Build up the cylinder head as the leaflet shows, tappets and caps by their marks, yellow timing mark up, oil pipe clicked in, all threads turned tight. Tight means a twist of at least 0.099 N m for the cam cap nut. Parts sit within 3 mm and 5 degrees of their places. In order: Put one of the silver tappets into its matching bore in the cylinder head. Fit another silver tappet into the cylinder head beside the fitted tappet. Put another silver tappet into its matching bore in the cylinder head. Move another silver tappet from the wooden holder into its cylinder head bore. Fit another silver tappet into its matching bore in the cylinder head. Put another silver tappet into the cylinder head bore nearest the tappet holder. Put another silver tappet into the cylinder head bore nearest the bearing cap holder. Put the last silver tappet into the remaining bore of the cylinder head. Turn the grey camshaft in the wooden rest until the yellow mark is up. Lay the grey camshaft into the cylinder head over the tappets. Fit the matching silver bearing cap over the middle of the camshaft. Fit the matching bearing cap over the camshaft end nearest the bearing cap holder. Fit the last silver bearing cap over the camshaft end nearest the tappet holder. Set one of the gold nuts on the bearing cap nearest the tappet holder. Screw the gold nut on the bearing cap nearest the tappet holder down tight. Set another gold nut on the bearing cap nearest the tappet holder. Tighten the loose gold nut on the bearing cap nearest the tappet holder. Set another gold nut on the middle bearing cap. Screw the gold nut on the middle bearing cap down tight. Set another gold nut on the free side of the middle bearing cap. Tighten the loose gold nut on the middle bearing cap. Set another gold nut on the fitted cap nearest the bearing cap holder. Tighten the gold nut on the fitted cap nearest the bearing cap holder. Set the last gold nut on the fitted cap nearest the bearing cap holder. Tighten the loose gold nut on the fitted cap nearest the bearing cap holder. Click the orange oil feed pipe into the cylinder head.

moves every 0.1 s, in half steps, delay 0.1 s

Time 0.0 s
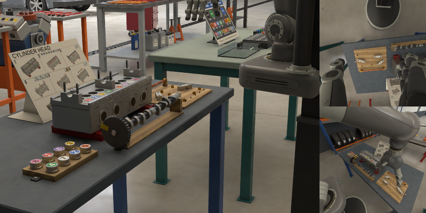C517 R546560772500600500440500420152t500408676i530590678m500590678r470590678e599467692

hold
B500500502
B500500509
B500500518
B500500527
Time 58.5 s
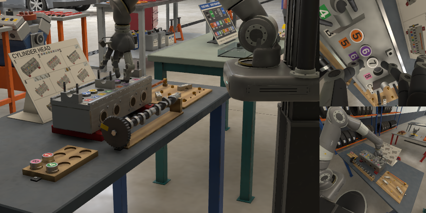C517 R459616741495600506446493584048t500462676i530621660m500533678r470624658e520489680

R488444466500496500500t500502500
R474442429500492500500t500503500i500503497
R464444403500490500500i500503497
R462446393500488498500
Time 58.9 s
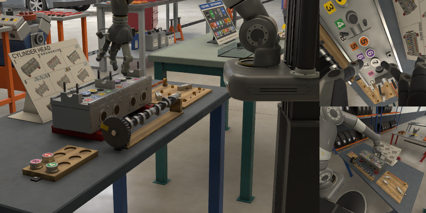C517 R457606733495600505444493583048t500462676i530621660m500533678r470623659e524484675

R460458389500486498500
R459480385498486500500
R457494381498488500500i500503497
R457498381500486498500
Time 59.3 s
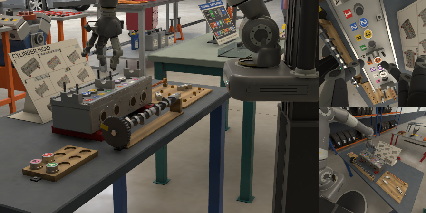C517 R448597708494600505436493577046t500464676i530621660m500533678r470623659e528480664

R455498380500486498500
R457500381498488500500i500503497
R457500381498486500500
R457498381498486500500i500503497
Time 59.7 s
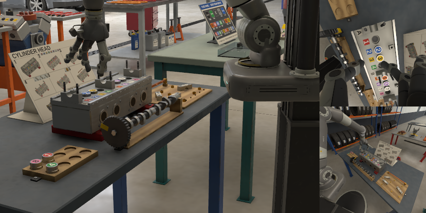C517 R437597677495600504428493569046t500464676i530619662m500533678r470623659e525482653

R457504381498486500500i500503497
R457510382500486500500i500506495
R460528389500488500500
R463554397498490500500
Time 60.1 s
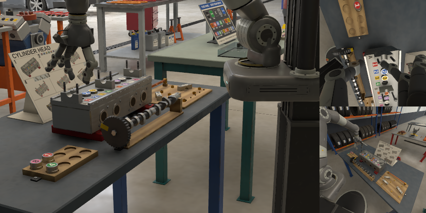C517 R428597654495600504421494562046t500464676i530618663m500533678r470623659e521486646

R466576408498490500500e455550455
R468584410500490502500
R468584412500490502500
R468584412498490502500
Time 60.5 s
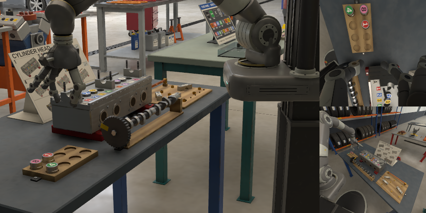C517 R421613632496600504417495555046t500464676i530624657m500533678r470623659e511497636

R469584416498490502500
R471580418500490502500
R475566433500492502500
R481548454498494502500
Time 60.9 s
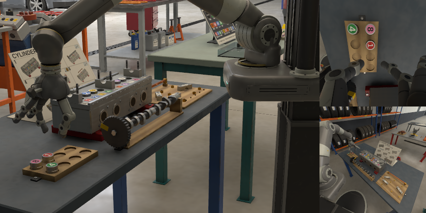C517 R414631612496600503413495549046t500464676i530624657m500533678r470623659e501513627

R489526477
R497510492
hold
hold
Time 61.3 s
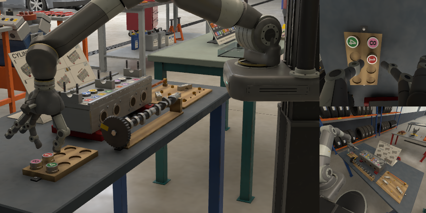C517 R411638605496600502412495546046t500464676i530624657m500533678r470623659e498521624

hold
hold
hold
R498498502
hold
